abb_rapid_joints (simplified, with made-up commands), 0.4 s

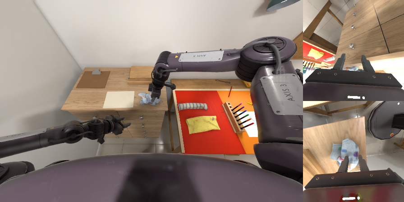R joints 99 16 -115 85 -58 12 76, 517 -9 968, 2 18 -98, -100 9 -1, 30. L joints 46 80 -95 133 -9 -28 66, 371 163 915, 49 -40 -77, 64 77 0, 50. Torso joints 811. Base. Head 0 56. Camera 127 2 1510, 56 0 -83, 0 -100 0
T_ROB_R: MoveAbsJ [98.6,16.1,-114.8,85.2,-57.7,12.2,76.1], v10, fine, tool0;
T_ROB_R: g_MoveTo 29.9;
T_ROB_L: MoveAbsJ [46.4,80.4,-94.8,132.8,-8.7,-27.9,65.9], v10, fine, tool0;
T_ROB_L: g_MoveTo 50.0;
Set_torso [811.4];
Set_base [0.0,0.0,0.0];
Set_head [0.0,56.0];

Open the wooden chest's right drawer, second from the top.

T_ROB_R: MoveAbsJ [100.0,20.5,-113.6,85.5,-59.1,13.1,77.8], v100, fine, tool0;
Set_base [-0.1,-0.1,0.0];
Set_head [-0.1,56.0];
